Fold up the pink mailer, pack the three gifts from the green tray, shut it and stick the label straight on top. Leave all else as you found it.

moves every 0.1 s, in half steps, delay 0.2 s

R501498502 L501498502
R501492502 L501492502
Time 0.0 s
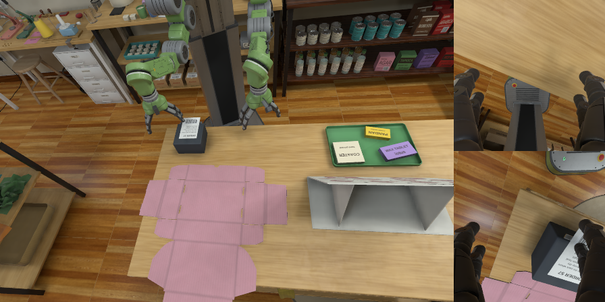C556 R407683414500600500594500534126t518426647i518574647m482574647r482426647e422648485 L508683409500600500406500466126t518574647i518426647m482426647r482574647e514636484

R501478502e500480500 L500480503e500482500
R501464504e500466500 L501464504e500466500
R501454504e500458500 L501454504e500458500
R501458504e499462498 L502460503e502460499
R501472502e499472498 L501472502e502470499
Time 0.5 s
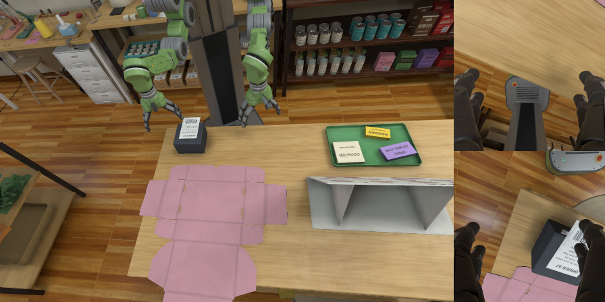C556 R408675414500600500594500534126t518426647i518574647m482574647r482426647e422642485 L508675409500600500406500466126t518574647i518426647m482426647r482574647e514630484

hold
R501498502
hold
hold
hold
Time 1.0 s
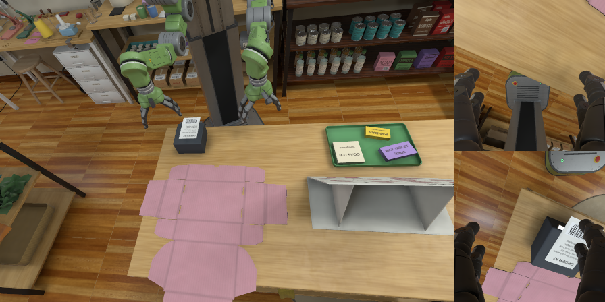C556 R407673414500600500594500534126t518426647i518574647m482574647r482426647e422638485 L508673409500600500406500466126t518574647i518426647m482426647r482574647e514626484

R518474477481488525500t500504500i500496500m500496500r500504500 L518480495480494482500t500495500i500505500m500505500r500495500
R535454452465476548500t500510500i500490500m500490500r500510500 L533462484459486463500t500490500i500510500m500510500r500490500
R544450448460476555500t500506501i500494502m500494502r500506502 L534460486449484458500t500488500i500512500m500512500r500488500
R543460453461482552500t500515503i500477504m500477504r500523504 L531470488447486462500t500490500i500511500m500511500r500489500
R544466455454484546500t500500499i500498499m500498499r500502499 L528476488443488464500t500493500i500511500m500511500r500489500
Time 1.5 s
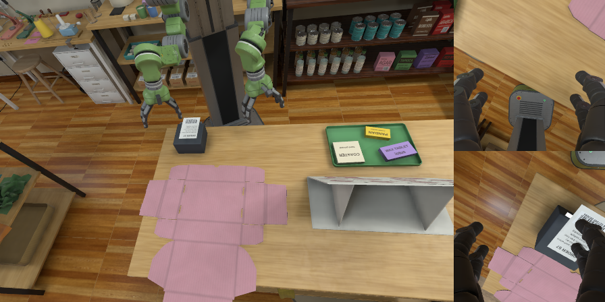C556 R412666406474595480585532542116t518434647i518566647m482566647r482434647e425645486 L513668405521595478410510458113t518565647i518435647m482435647r482565647e511631492

R546470454446484542500t500499499i500501498m500501498r500499498 L528480488440488466500t500495500i500511500m500511500r500489500
R547472452440482539500t500497498i500507497m500507497r500493497 L528480488438490467500t500495500i500511500m500511500r500489500
R550472453439480538500t500509501i500487501m500487501r500513501 L529482489439492469500t500494500i500511500m500511500r500489500
R553472451439478535500t500501499i500501499m500501499r500499499 L529482489438496470500t500493500i500511500m500511500r500489500
R555474452440476532500t500499499i500503499m500503499r500497499 L531484488438500470500t500492500i500511500m500511500r500489500
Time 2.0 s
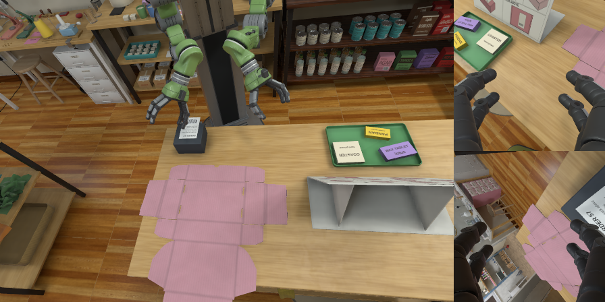C556 R424657391449558436557578525106t518438647i518560648m482560648r482440648e428659492 L522661401549561438418509443087t518554647i518452647m482452647r482548647e511647509

R556478451438470531500e481526535 L534486489438506470500t500491500i500512500m500512500r500488500e508530533
R556480451439464528500 L532488490439514469500t500491500i500512500m500512500r500488500
R558482454446458528500 L531490493451524461500t500491500i500511500m500511500r500490500
R560484456457454532500e491510516 L533490494467530450500t500491500i500505500m500505500r500495500e516550545
R556488458470454545500 L530492494484530443500t500488500i500504500m500504500r500496500
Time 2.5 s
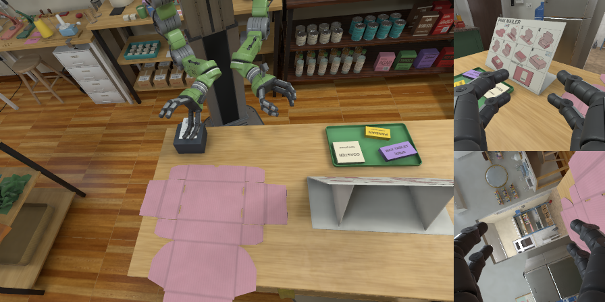C556 R442648376468497405529595487109t518437646i518563647m482563647r482437647e424666500 L531654396550502413413505450054t518540647i518470647m482470647r482531647e516658524

R551492465480458555500 L528494495498528438500t500497500i500506499m500506499r500494499
R547492470483460560500 L528496498505528438500t500488497i500521494m500521494r500479494
R545494471486462564500 L524496500508528438500t500496500i500500499m500500499r500500499
R544496472489464564500 L521498502510528437500i500495501m500495501r500505501
R545498474489466564500 L521500502510528437500t500501501
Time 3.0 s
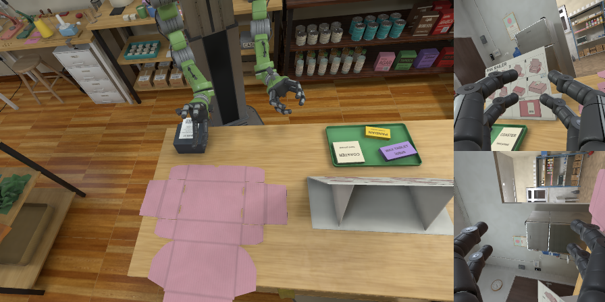C556 R456645367508476403491596475109t518437646i518563647m482563647r482437647e424668500 L537652395524484404417548471028t518527646i518483644m482483644r482518644e518664532

R544500476489466564500 L518502505511528439500
R544498479486466564500 L515500507514528439500
R543498482487464562500 L511506509519528440500i500499500m500499500
R543498485491464565500 L508506511528528446500
R544500486497466566500 L505508514541528461500
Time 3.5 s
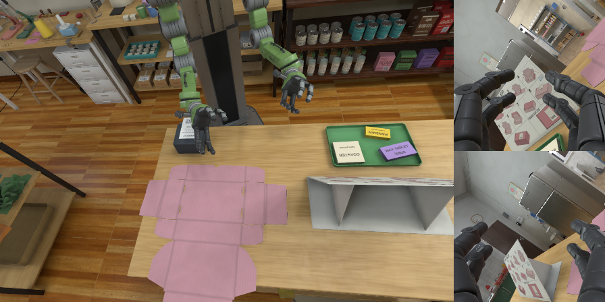C556 R472645362551483416451575455109t518437646i518563647m482563647r482437647e426670490 L541653396491492401453588497039t518528647i518473647m482473647r482528647e519671529

R545504488504470565500 L503514518555524474500
R556508490517474563500 L499520520564512487500
R567510495529480563500 L498522521569500494500
R570514500536490563500 L494524523569490494500
R569516505541500562500 L490524524566482490500
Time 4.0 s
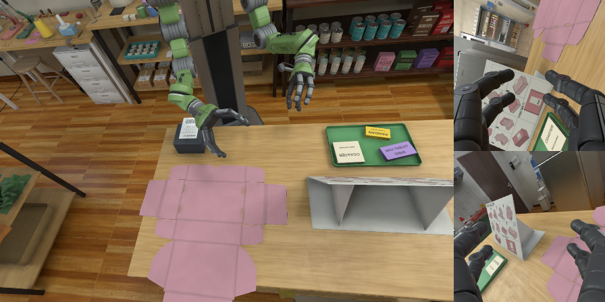C556 R488648359570526433430545444109t518437646i518563647m482563647r482437647e430661471 L541659400478542412475585547040t518528647i518472647m482472647r482528647e524664519

R566518510539510563500 L487528526563476485500
R561520514536516565500 L482530527561472479500
R556526522533516565500 L476536532558472474500
R548526527528514561500e591430459 L471538532552476473500
R526516521517508539500e561458475 L480526524533486482500
